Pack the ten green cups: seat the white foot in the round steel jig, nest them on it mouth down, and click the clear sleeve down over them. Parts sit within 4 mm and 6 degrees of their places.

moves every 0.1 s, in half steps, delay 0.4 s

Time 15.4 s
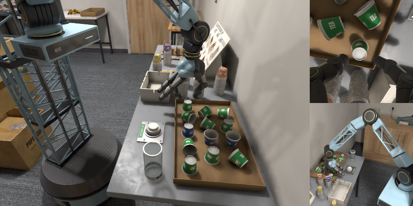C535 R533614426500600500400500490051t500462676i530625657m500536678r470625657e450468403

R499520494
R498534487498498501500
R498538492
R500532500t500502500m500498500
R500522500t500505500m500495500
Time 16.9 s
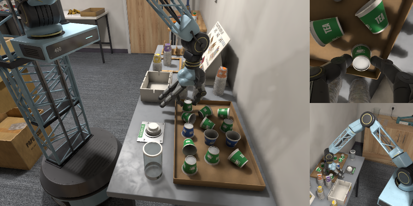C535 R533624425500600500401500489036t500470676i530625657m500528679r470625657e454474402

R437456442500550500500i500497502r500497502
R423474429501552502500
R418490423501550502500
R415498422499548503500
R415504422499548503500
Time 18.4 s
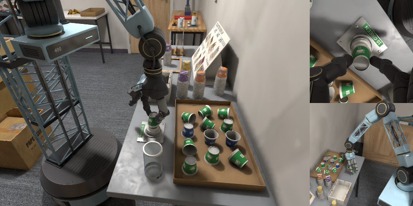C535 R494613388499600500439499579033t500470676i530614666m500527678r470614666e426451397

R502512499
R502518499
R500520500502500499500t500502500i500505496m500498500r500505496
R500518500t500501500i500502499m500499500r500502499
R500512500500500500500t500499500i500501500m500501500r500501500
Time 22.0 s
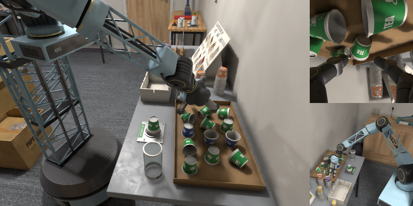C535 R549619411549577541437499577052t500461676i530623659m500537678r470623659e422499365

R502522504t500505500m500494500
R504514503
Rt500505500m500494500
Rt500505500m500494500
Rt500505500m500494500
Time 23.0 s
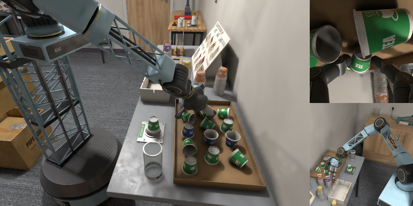C535 R549627411553576537443500582038t500467676i530622659m500529679r470622659e426501366

R483456493482496527500e536406562
R478452491477496534500e543402575
R466458486473496539500
R457460482470494542500
R445462481468494548500
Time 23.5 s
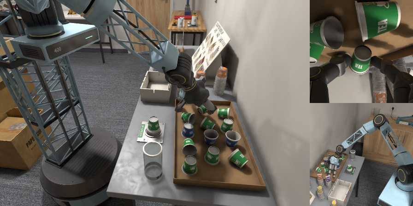C535 R548621411548581534442500581038t500467676i530621661m500528678r470621661e428491371

R435464475465494551500
R427468472464494552500
R424474469463494550500
R421478468465494549500
R419484469465494551500
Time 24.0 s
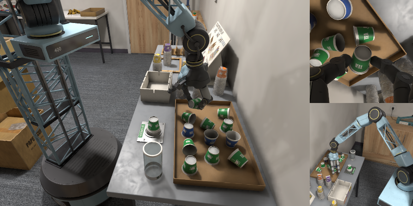C535 R535610406510599510438498578037t500467676i530620661m500528678r470620661e440467393

R425490471464494552500
R431496475464494552500
R442502478464494552500
R447510480465494549500
R459518485465494547500
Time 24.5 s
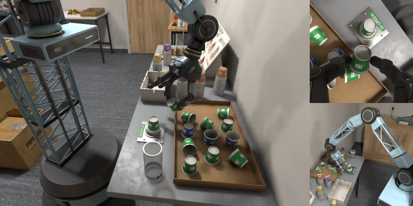C535 R513603397466592479435494576037t500468676i530620661m500528678r470620661e452459413

R468522489470494542500
R479528495480496531500
R489526496488498517500
R495514498493498508500
hold
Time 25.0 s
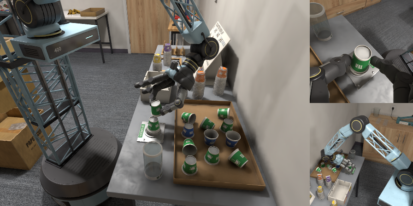C535 R498605391435559453435488575037t500468676i530620661m500528678r470620661e468472427

hold
hold
R502510499
R502522499
R502536499
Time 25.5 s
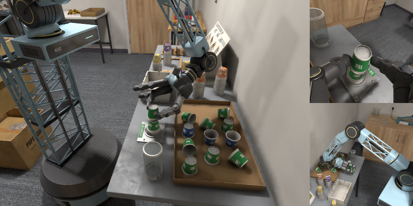C535 R496608391430547447435487575037t500468676i530620661m500527678r470620661e476483431

R502544499
R500544500
R498536501m500498500
R498524501t500501500m500499500
R500512500t500499500m500501500
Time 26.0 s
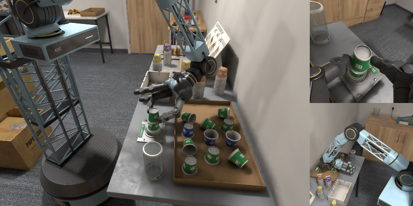C535 R496613390429547447435487575037t500468676i530620661m500527678r470620661e478487431

R500506500
Rt500498500m500501500
hold
Rt500497500m500503500
hold
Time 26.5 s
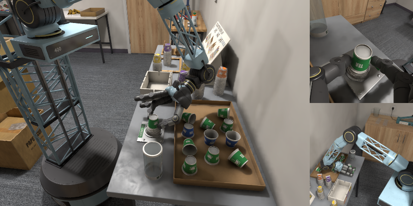C535 R496621391429547447435487575039t500467676i530620661m500529678r470620661e480493431

Ri500501499m500503500r500501499
R500496500i500503498r500503498
R503482501502502499500t500498500i500504497m500504500r500504497
R509464500504502495500t500498500e483468488
R521442485511504481500e460432469
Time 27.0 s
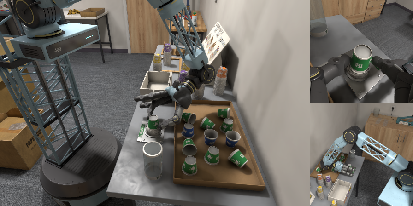C535 R496622391430547447435487575044t500464676i530620661m500532678r470620661e480494431

R533430463521506467500i500501499r500501499
R544444433529508456500i500502498r500502498
R550472409531508451500
R555494396530508453500
R553508392528508454500i500503497r500503497
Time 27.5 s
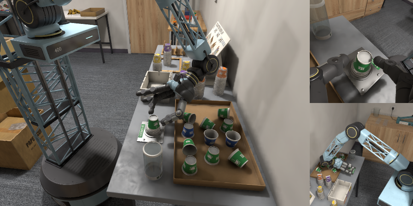C535 R500612389433557451435489575050t500462676i530623659m500536678r470623659e476486428

R551520389528506454500
R548526391530506453500
R539528404529508451500
R530524422527508452500
R519514450521504462500
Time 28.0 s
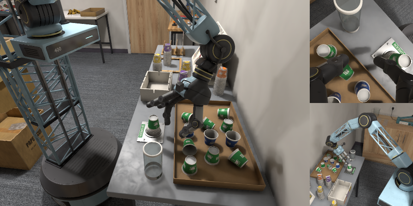C535 R515609364462589475438495578051t500462676i530622659m500536678r470622659e456473406

R509510473514502475500
R504506491
R501502497502500495500
hold
hold
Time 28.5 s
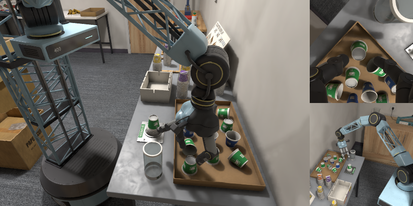C535 R523614344496600499441499581051t500462676i530622659m500536678r470622659e438481382

R498520501
R496538502
R496542500
R499530498t500502500i500502498m500498500r500502498
R500522500t500505500m500495500
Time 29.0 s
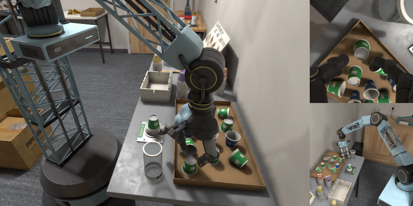C535 R524615343500600500441500581051t500462676i530622659m500536678r470622659e434482379

R500514500m500495500
R500506500t500505500i500503497m500495500r500503497
Rt500505500m500495500
Rt500505500m500495500
Rt500505500m500495500
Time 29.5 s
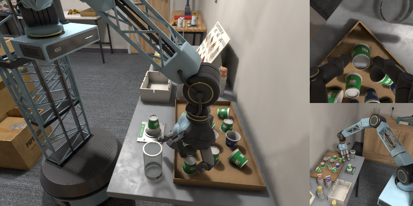C535 R523624343500600501441499581045t500465676i530621660m500533678r470621660e436487378

R500496500t500501500m500497499
R498484501t500501499i500502498m500496498r500502498
R496468506i500500499r500501499
R485444523m500497499r500500499
R471432544i500501499m500498500r500501499
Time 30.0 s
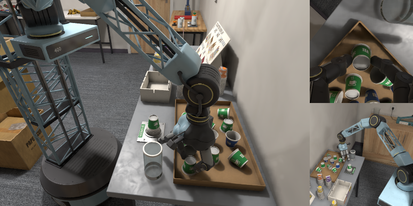C535 R523624343500600501441500581035t500470676i530621661m500528679r470621661e436487378

R457434562
R448448578
R443460587501500502500
R442468590t500502500i500503497r500503498
R441476591e468438534
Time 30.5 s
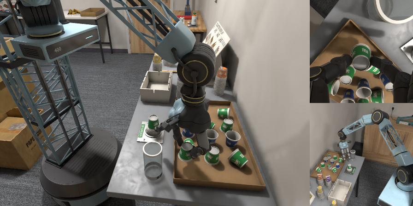C535 R519611350500600500441500581035t500469676i530616664m500527678r470617664e432476381

R441482591
R442490585
R450496577
R465506554
R481512528
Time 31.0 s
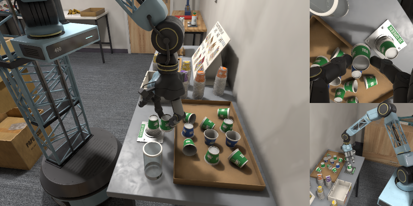C535 R503602374500600500441501581035t500470676i530614666m500527678r470619662e423454391

R494510510
R499504503
R500500500501500502500
hold
hold
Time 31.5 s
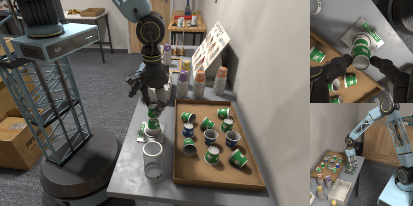C535 R494603388500600500441500581035t500470676i530614666m500527678r470619662e420445399

R500508500
R501518497
R501534497
R502544499
R500542500
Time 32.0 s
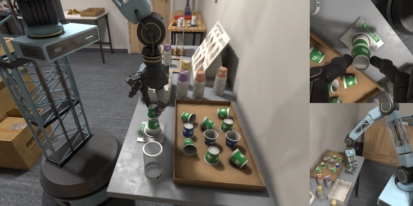C535 R494603388499600500441499581034t500470676i530614666m500527678r470619662e420446398

R498536501i500505496
R498524501t500501500i500502499m500499500
R500514500t500499500i500501500m500501500
hold
Rt500499500m500501500
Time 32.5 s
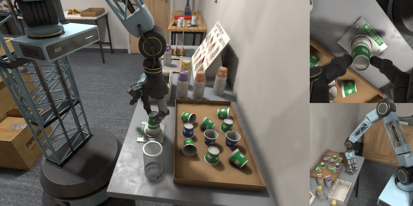C535 R494613388499600501441499581034t500470676i530614666m500527678r470619662e425451396

Rt500498500m500501500
Rt500497500m500503500
Rt500497500
Ri500504497r500502498
R500498500t500499500i500507494r500503497
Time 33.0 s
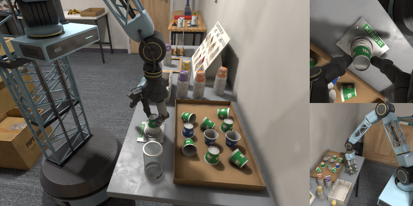C535 R494616388499600501441499581037t500469676i530614666m500529678r470619662e427453395

R500484500t500496500i500506495m500504500r500504496
R501464502t500494500i500505496m500506500r500504497
R512434505i500505496
R527412509i500505496
R552414518i500505495
R576430526502504499500i500504496
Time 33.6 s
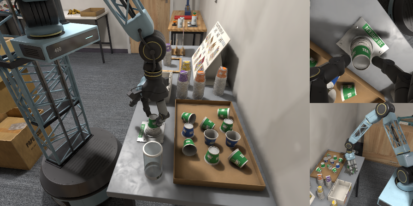C535 R494614388499600500441499581044t500465676i530616664m500532678r470622659e426452395

R590452531505518488500i500504496
R587470530508532476500
R574484525509542469500
R565492523510546466500
R564500524511548465500
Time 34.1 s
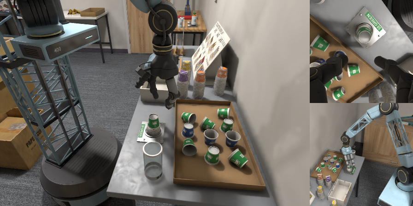C535 R504594392500600501442499582054t500460676i530620661m500538678r470624657e422445401

R561504523511548465500i500505496
R561508523510548463500
R564512524509548464500
R557514523509544469500i500501499
R551514521508538471500
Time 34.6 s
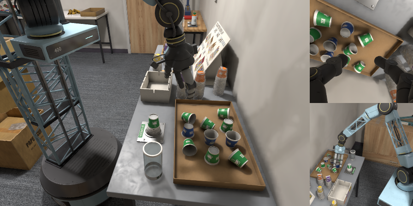C535 R525590399527596504478502597054t500460676i530621660m500538678r470624657e424443405

R552516518506536472500e561510563
R565526523505534475500e575526559
R579542527503530480500e586544555
R586560528501518488500e590562544
R580572524499506494500e583572532
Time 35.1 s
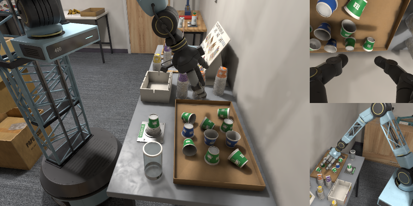C535 R542593405554584495519493598054t500460676i530625656m500538678r470624657e436442419

R559582515
R536582509
R517564503
R504540500
R500516500
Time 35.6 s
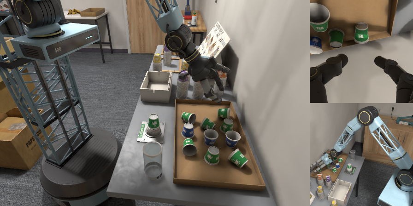C535 R563605412564576486537485592054t500460676i530625656m500538678r470624657e457455430

hold
hold
R500518496
R500532491499500503500
R503536492
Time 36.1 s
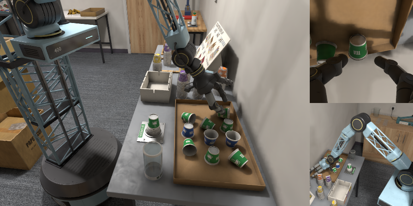C535 R568619413564575486537486592054t500460676i530625656m500538678r470624657e466467431

R505530497t500502500m500498500
R506522499t500505500m500494500
R504514500
R502506499t500505500m500494500
Rt500505500m500494500
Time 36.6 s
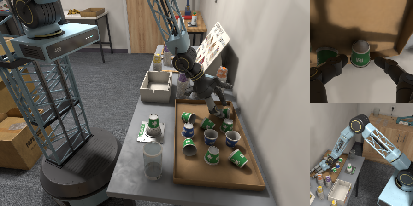C535 R569624412563576486537486592054t500460676i530625656m500538678r470624657e469471430

Rt500505500m500494500
Rt500505500m500494500
R500496500t500502500i500499501m500497499
R497486499500498504500t500501499i500496503m500496498r500498502
R492472497500496513500i500495504r500497503
